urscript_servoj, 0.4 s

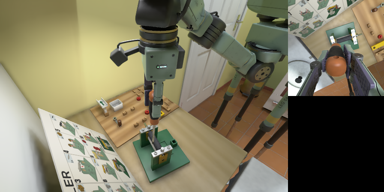R joints 9 121 -87 47 -68 112 54, 799 186 309, 0 0 -100, -19 -98 0, 31. Torso joints 586. Base. Camera 895 415 532, -22 -75 -62, -96 29 -1
servoj([0.1632, 2.1041, -1.5244, 0.8282, -1.1854, 1.9536, 0.9443])
rq_move(189)
set_torso([0.586])
set_base([0.000, 0.000, 0.0000])

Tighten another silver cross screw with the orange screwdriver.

servoj([0.2221, 2.0752, -1.4481, 0.8616, -1.2400, 1.9783, 0.1205])
rq_move(255)
set_base([0.000, 0.000, 0.0001])
